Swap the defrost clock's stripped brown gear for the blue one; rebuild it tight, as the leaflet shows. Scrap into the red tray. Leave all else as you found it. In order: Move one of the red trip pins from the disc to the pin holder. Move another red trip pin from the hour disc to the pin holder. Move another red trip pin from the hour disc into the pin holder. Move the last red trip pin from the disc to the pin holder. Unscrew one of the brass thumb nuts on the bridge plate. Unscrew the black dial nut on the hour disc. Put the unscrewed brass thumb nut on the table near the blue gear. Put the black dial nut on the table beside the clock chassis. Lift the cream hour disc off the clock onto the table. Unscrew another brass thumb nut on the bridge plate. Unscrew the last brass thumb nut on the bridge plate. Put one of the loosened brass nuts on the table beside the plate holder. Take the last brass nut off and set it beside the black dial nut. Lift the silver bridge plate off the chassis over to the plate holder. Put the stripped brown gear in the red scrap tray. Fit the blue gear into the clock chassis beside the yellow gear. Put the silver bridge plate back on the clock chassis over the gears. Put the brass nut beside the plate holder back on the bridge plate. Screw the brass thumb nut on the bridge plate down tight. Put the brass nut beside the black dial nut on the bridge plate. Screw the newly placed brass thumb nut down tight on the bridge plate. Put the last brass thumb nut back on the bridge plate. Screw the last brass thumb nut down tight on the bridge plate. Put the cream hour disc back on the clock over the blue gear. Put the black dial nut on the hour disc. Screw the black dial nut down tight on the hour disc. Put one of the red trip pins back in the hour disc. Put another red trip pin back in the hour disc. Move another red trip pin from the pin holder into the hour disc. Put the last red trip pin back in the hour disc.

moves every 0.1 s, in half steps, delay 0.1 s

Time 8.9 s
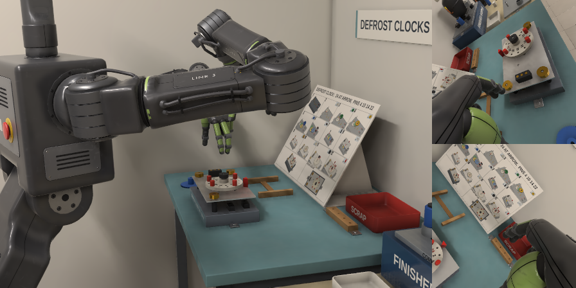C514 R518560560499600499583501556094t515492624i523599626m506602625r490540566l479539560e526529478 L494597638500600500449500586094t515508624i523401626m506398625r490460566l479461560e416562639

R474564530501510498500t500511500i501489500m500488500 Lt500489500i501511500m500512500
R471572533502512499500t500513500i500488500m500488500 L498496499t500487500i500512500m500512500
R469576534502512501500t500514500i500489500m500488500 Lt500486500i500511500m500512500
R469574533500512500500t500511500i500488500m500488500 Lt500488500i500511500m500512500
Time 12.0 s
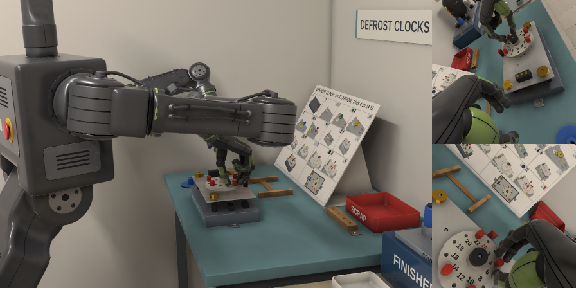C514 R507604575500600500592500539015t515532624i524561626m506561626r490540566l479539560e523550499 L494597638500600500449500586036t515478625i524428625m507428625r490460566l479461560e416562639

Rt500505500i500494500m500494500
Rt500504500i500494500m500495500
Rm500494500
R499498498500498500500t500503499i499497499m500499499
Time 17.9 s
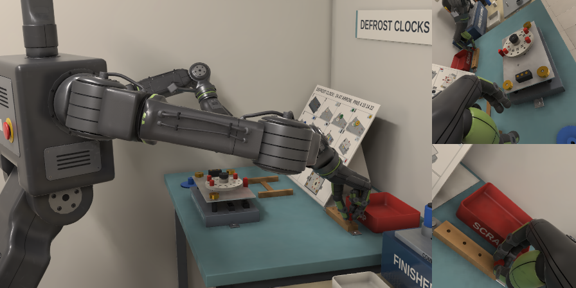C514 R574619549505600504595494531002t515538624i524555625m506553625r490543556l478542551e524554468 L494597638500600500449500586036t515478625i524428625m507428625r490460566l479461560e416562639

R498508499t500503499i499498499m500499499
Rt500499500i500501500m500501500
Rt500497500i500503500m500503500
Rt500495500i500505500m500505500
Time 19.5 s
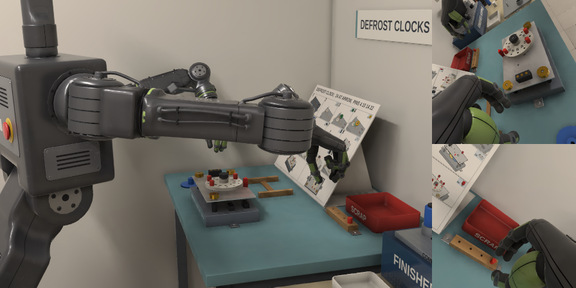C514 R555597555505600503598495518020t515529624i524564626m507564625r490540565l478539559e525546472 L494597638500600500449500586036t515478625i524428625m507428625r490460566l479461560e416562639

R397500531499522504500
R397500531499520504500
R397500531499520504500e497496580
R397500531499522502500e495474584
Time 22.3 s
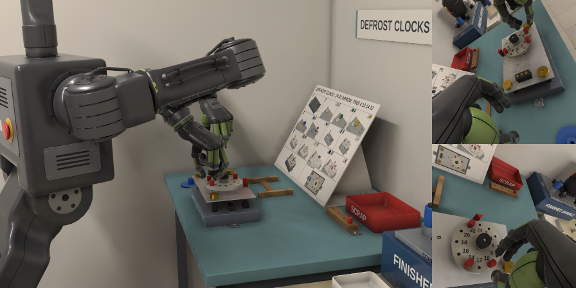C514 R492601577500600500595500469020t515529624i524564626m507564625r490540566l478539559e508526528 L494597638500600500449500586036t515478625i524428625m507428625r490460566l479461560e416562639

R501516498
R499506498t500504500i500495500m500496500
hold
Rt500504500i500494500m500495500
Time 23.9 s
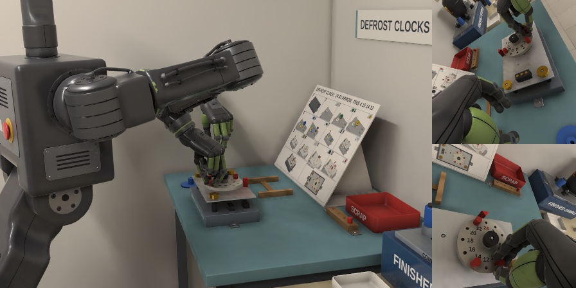C514 R492604577500600500595500469003t515537624i524554626m506555625r490540562l479539556e508527528 L494597638500600500449500586036t515478625i524428625m507428625r490460566l479461560e416562639

R499488498r500500497l500501498
R499482496l500500498
R499476496i498493497r500501498l500500498
R499470496t501510497m499495498l500501498
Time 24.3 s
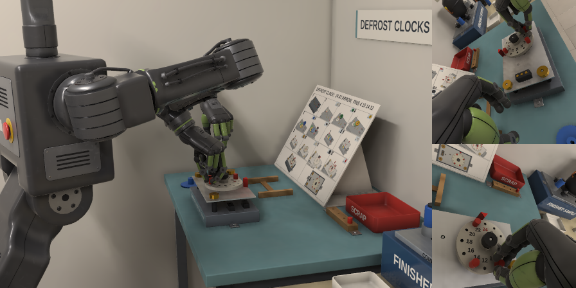C514 R492602577500600500595500469003t515537624i524554626m506555625r490540558l479540553e508526528 L494597638500600500449500586036t515478625i524428625m507428625r490460566l479461560e416562639

R506466495500498500500r499501499
R528464492500494500500r499501499
R553466485500488500500t501511497m500496498l500501499
R578478476500482500500
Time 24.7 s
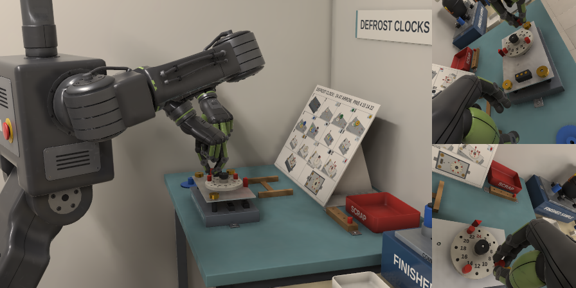C514 R495596576500600500596500471003t515536624i524554626m506554625r490541557l478541551e510522525 L494597638500600500449500586036t515478625i524428625m507428625r490460566l479461560e416562639

R594490472500478500500r500501499
R600496472501478498500
R603498470501478498500t502511496m500495498r500501499
R602498472500476500500t502512496i498493497
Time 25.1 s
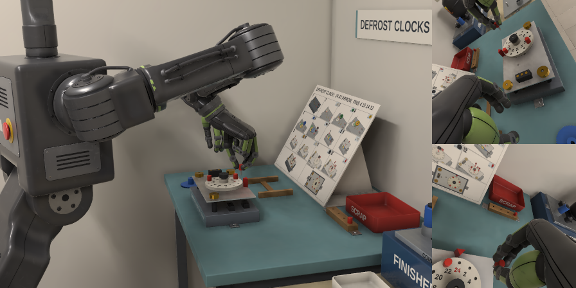C514 R514593571500600500599500486002t514537624i524554626m506555625r490542556l478542551e517518509 L494597638500600500449500586036t515478625i524428625m507428625r490460566l479461560e416562639

R602496472500476500500
R600496472501478498500i498492497
R600496472501478498500
R600496472501476498500
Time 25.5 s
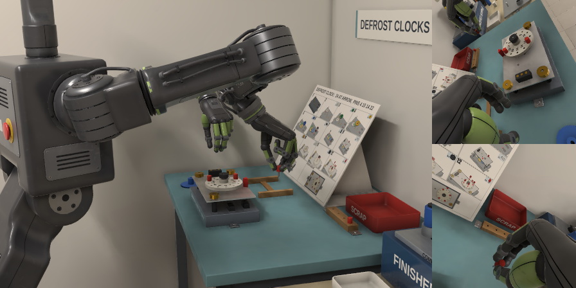C514 R539593565500600500600500506002t515537624i524554626m506555625r490543556l478542551e523520489 L494597638500600500449500586036t515478625i524428625m507428625r490460566l479461560e416562639

R600498472501476498500
R599500471500476500500
R596504473500476500500
R577530479502482499500
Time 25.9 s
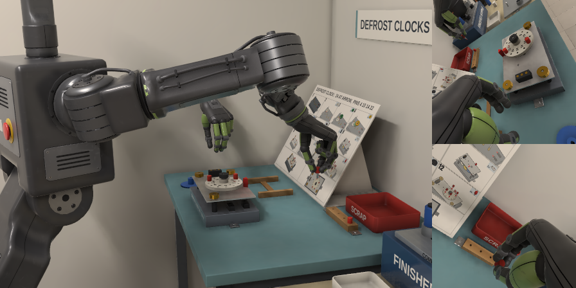C514 R559593560500600500598500522002t515537624i524554626m506555625r490543556l478542551e524522481 L494597638500600500449500586036t515478625i524428625m507428625r490460566l479461560e416562639

R558558486502488499500
R530578492e506542514
R507582498e504540520
R496566501e502532520
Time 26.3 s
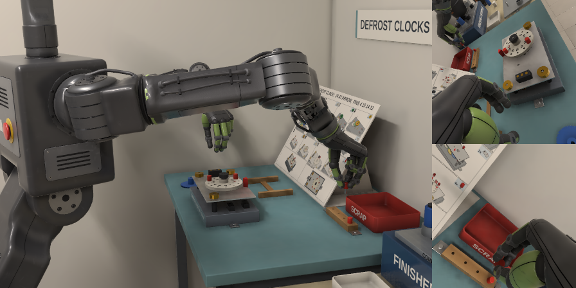C514 R573605556500600500595500531002t515537624i524554626m506555625r490543556l478542551e526530479 L494597638500600500449500586036t515478625i524428625m507428625r490460566l479461560e416562639

R496542501
R498518499
hold
R496498499
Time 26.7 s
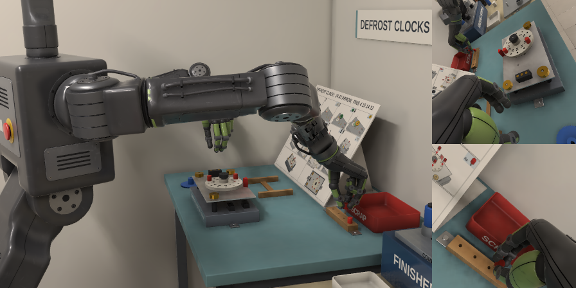C514 R573615557500600500595500531002t515537624i524554626m506555625r490543556l478542551e526534482 L494597638500600500449500586036t515478625i524428625m507428625r490460566l479461560e416562639

hold
hold
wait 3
R496496501
hold
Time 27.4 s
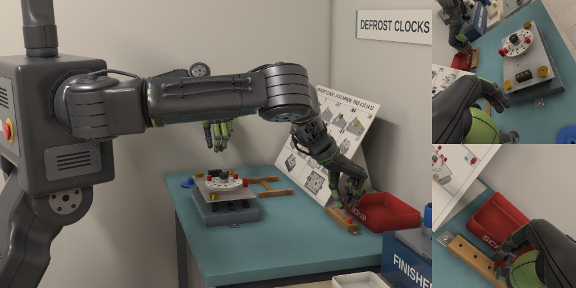C514 R572615557500600501595500531002t515537624i524554626m506555625r490543556l478542551e526534482 L494597638500600500449500586036t515478625i524428625m507428625r490460566l479461560e416562639

R498496499
hold
R498500499499500496500
R494506500499500489500
R491510502499500489500
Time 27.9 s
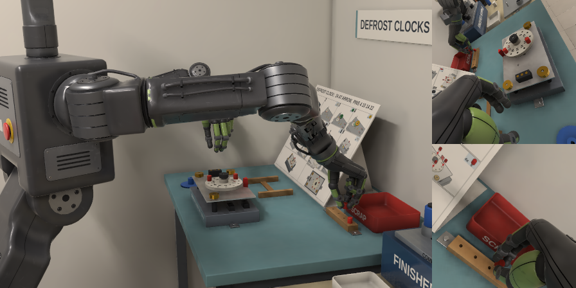C514 R572615557501600500595499531002t515537624i524554626m506555625r490543556l478542551e526534482 L494597638500600500449500586036t515478625i524428625m507428625r490460566l479461560e416562639

R494508500
R498506499
R501504498
R501504498
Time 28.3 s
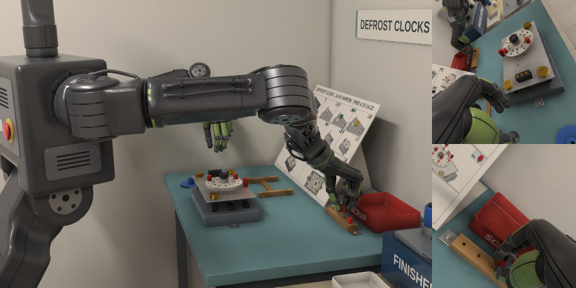C514 R572618557506600500595494531002t515537624i524554626m506555625r490543556l478542551e526536483 L494597638500600500449500586036t515478625i524428625m507428625r490460566l479461560e416562639

R499504498
R496502499
R496502499
R498502499
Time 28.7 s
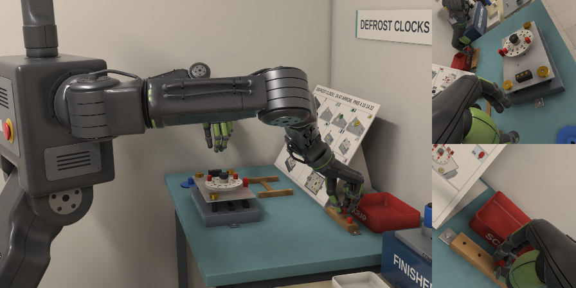C514 R572619557506600500595494531002t515537624i524554626m506555625r490543556l478542551e526536483 L494597638500600500449500586036t515478625i524428625m507428625r490460566l479461560e416562639

Rt501511496m500494497
hold
hold
R497504497t500507498i499494498m500496498
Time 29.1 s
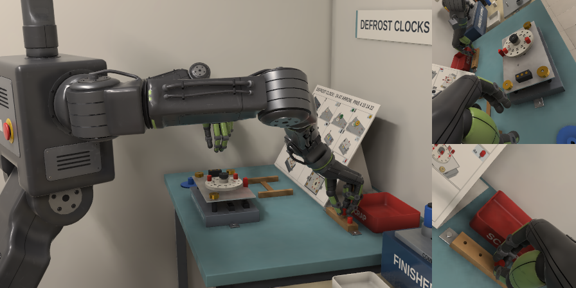C514 R572619557506600500595494531002t514537624i524554626m506555625r490543556l478542551e526537483 L494597638500600500449500586036t515478625i524428625m507428625r490460566l479461560e416562639

R497510497t500506499i499496499m500497499
R498508499t500502500i500499500m500499500
Rt500499500i500501500m500501500
Rt500497500i500503500m500503500
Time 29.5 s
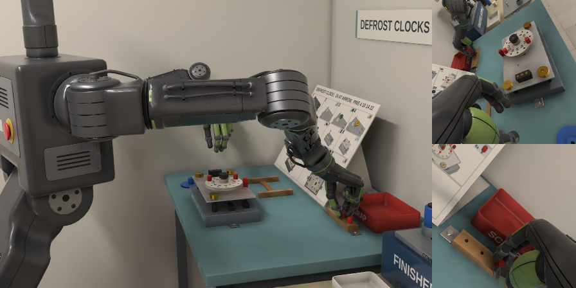C514 R572621557506600500595494531004t514536624i524554626m507555625r490543556l478542551e526538484 L494597638500600500449500586036t515478625i524428625m507428625r490460566l479461560e416562639

Rt500495499i500505499m500505499
R499496498500502500500t501493500i500510499m500509500r500499504l500498504
R499494498t501497500i499508499m500507500r500499503l500499503
R498482499i499505500m500503500r500498507l501498506
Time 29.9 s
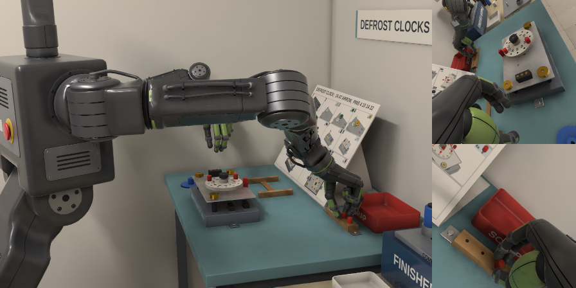C514 R572621557506600500595494531014t514531624i524559625m507561625r490542556l478541551e526538484 L494597638500600500449500586036t515478625i524428625m507428625r490460566l479461560e416562639

R498466499r500499504l500499503
R499442498l500500503
R494422498i500499500r500500502l500500502
R480412502r500500502
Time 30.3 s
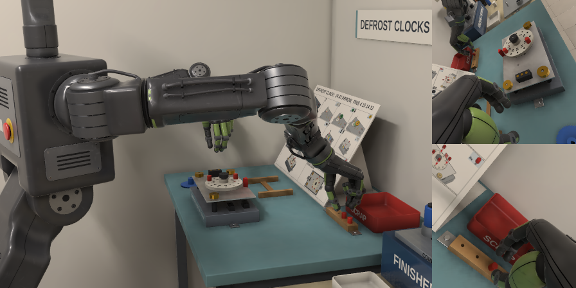C514 R572612557506600500595494530019t515530624i523564625m507564625r490541562l478540557e526532481 L494597638500600500449500586036t515478625i524428625m507428625r490460566l479461560e416562639

R461416511500498500500r500500502
R433444520500492500500r500500502l501500501
R412474528499486502500e497478511
R403492531499484504500e497482518
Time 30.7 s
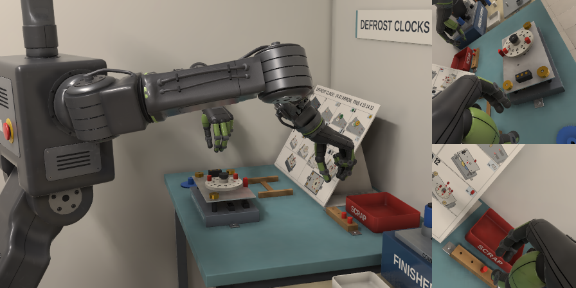C514 R561598560506600500594494534018t515530624i523564625m507564625r490541565l479540559e525524480 L494597638500600500449500586036t515478625i524428625m507428625r490460566l479461560e416562639

R401498531499486504500l500500501
R400500533499488502500
R400498533499488502500
R401500531499486502500
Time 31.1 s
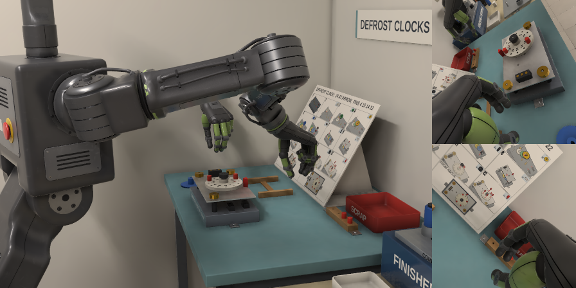C514 R543597567504600500590496542018t515530624i523564625m507564625r490541566l479539559e524522484 L494597638500600500449500586036t515478625i524428625m507428625r490460566l479461560e416562639

R401500531499486504500
R401500531499486504500
R401500531499486502500
R403500531499488502500
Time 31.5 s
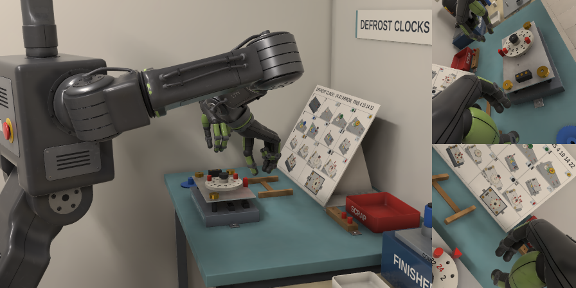C514 R521597574502600500586498552018t515530624i523564625m507564625r490541566l478540560e523522493 L494597638500600500449500586036t515478625i524428625m507428625r490460566l479461560e416562639

R403498531499488502500e480494565
R408500529499488502500e480494561
R418500523499488502500
R441504516499492504500
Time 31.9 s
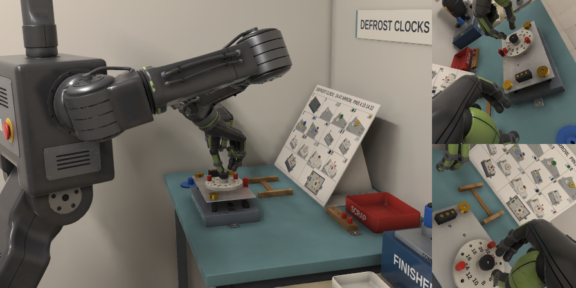C514 R498597582501600500580499560018t515530624i523564625m507564625r490541566l478540560e518521509 L494597638500600500449500586036t515478625i524428625m507428625r490460566l479461560e416562639

R466504509501496502500
R487502502502498501500
hold
hold
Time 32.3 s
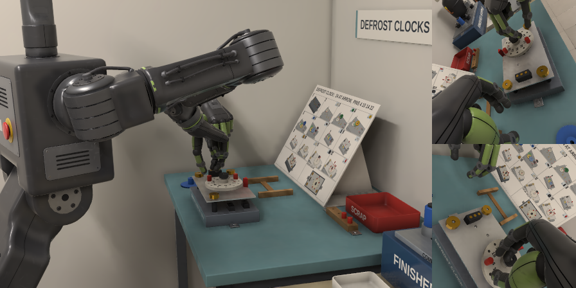C514 R492598584501600500578500563018t515530624i523564625m507564625r490541566l478540560e517522513 L494597638500600500449500586036t515478625i524428625m507428625r490460566l479461560e416562639

R499498498
R498500499
R498508508500504500500
R496516513500506500500
R497522510
